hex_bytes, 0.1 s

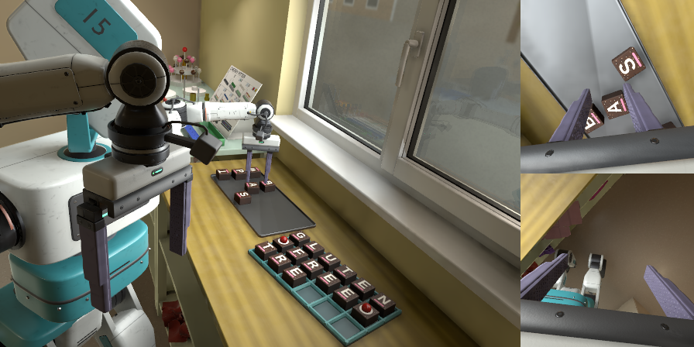R -118 357 435, 0 100 0, -49 0 -87, 128. L 54 642 1339, 0 100 -1, -100 0 -5, 54. Base. Camera 726, 4 42 91, 99 -10 0

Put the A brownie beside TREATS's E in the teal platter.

80080080080080080000075B81584D7FD7FC76D944800800800
